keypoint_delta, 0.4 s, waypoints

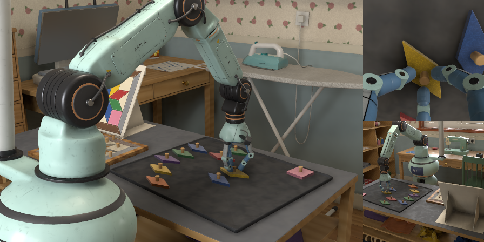R 157 598 1425, 0 100 1, -98 0 19, 24, tips 0 -20 147, 18 10 146, -17 10 147. Base. Camera 1413, -1 30 95, 100 2 0

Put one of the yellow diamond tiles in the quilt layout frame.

R500505500485499503514499497t500508500i493497500m507496500 B500500500
